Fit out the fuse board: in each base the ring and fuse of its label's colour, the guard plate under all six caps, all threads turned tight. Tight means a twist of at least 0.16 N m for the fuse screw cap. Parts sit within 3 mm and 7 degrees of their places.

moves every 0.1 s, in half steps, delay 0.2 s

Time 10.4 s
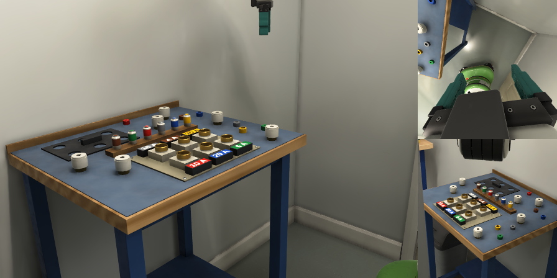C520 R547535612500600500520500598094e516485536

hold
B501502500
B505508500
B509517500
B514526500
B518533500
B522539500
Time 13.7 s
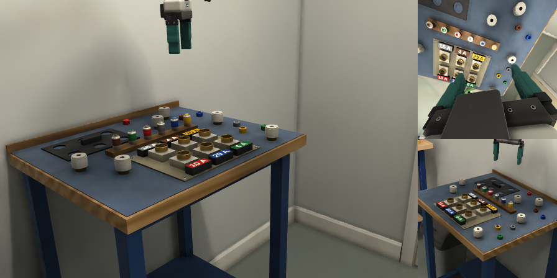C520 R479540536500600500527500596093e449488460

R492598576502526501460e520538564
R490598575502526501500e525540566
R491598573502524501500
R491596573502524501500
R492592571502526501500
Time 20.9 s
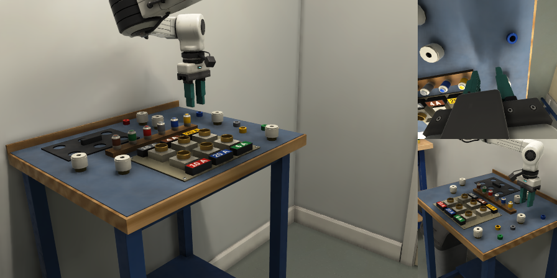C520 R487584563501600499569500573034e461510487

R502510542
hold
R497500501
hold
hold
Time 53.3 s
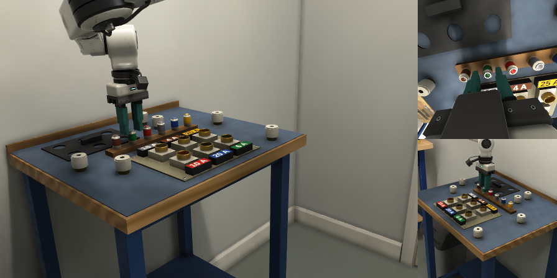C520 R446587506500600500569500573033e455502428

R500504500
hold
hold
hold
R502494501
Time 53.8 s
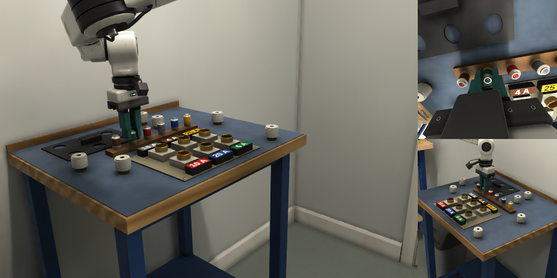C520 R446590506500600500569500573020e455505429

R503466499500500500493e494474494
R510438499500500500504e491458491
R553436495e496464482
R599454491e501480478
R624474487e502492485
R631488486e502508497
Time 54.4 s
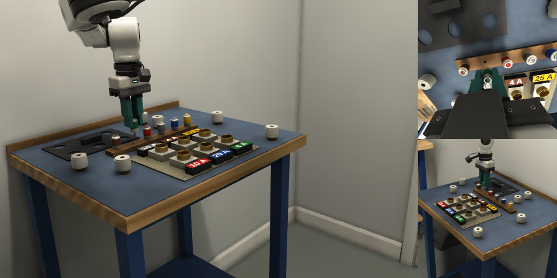C520 R451580506500600500569500573020e454498427

R632496484e502520508
R634500485e500526521
R631504486e500536532
R624508487e502542542
R604510489e503544543
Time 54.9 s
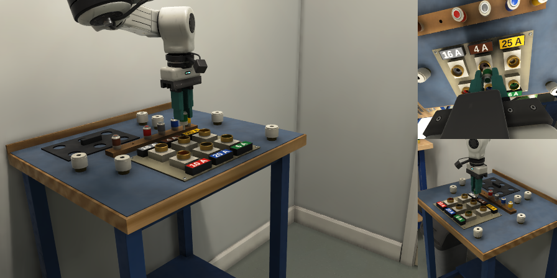C520 R485577502500600500569500573020e455501427

R578510491e505538537
R542508494
R514502499
R502500501
hold
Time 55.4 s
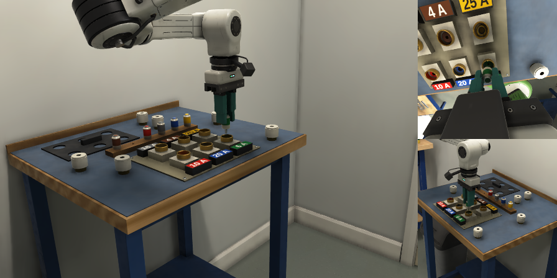C520 R508579499500600500569500573020e456510436

hold
hold
R500514500
R499528502
R499530502
R500526500
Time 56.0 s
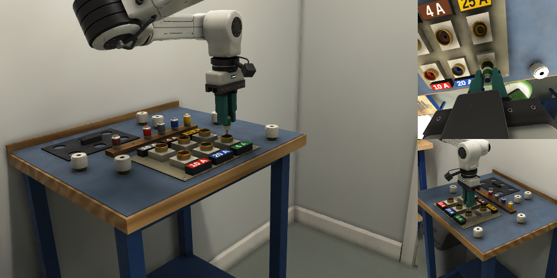C520 R509580499500600500569500572020e456511436

R500520500
R500516500
R500508500
hold
R500500500
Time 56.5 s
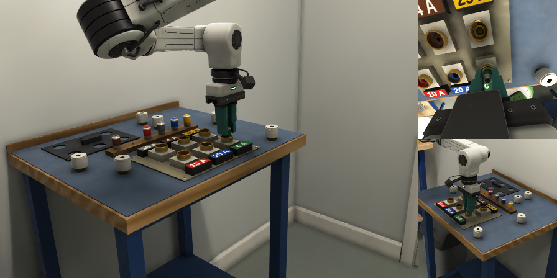C520 R508587499500600500569500573020e457515436

hold
R500500500500500500510
R500500500500500500509
hold
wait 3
R502494501
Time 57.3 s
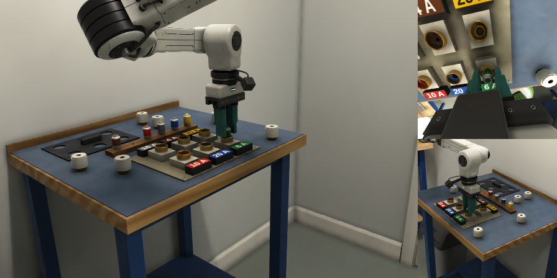C520 R508588499500600500569500573030e457515435

R500470504
R493446512500500500504e486470513
R474448538
R456466567
R447486583
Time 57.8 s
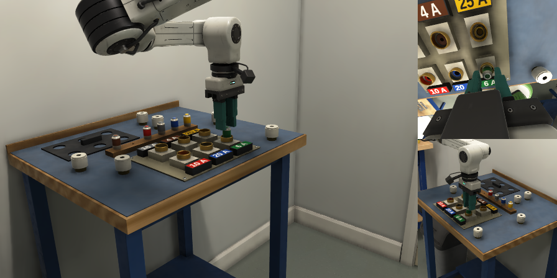C520 R507580501500600500569500573029e455510438

R442498587
R442508587e496496557
R442514587e497496558
R444516588e501500560
R446518584e505504558
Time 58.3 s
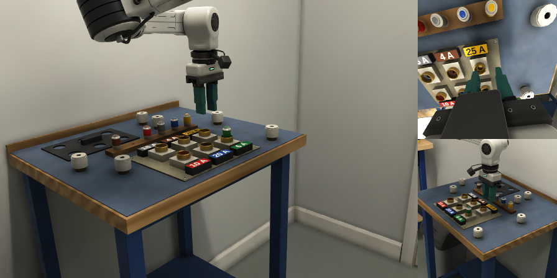C520 R493578523501600499569500573033e454508453

R453518572e506504551
R463514555
R480508532
hold
R500500500
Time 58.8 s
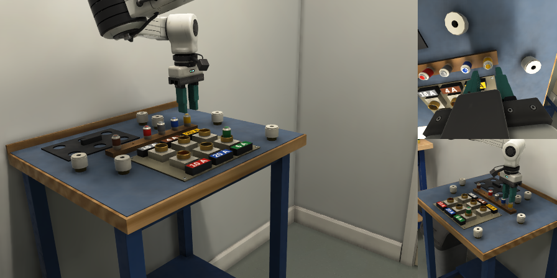C520 R481583542501600499569500573033e455509465

hold
hold
R500516500
R500532500
R500536500
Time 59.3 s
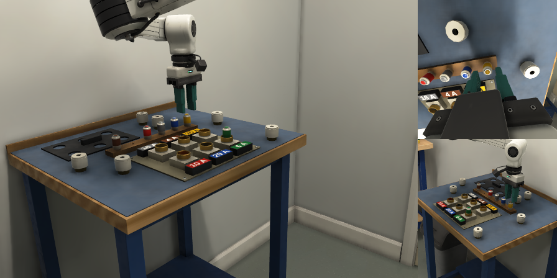C520 R481583542500600500569500573033e455509465

R500528500
R501516498
R500504500
hold
R500498500500500500481
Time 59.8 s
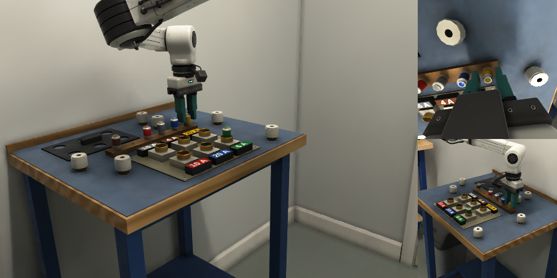C520 R481590542500600500569500573033e457513465

hold
hold
hold
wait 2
R502496501
R502474501
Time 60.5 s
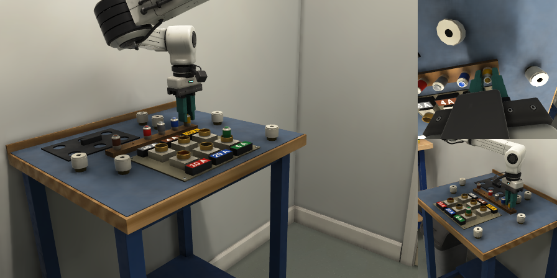C520 R481590542500600500569500573020e457513465

R503450495502500501493e488470493
R513440473502500501504e483462477
R525446447
R533464429
R536482419498500499500
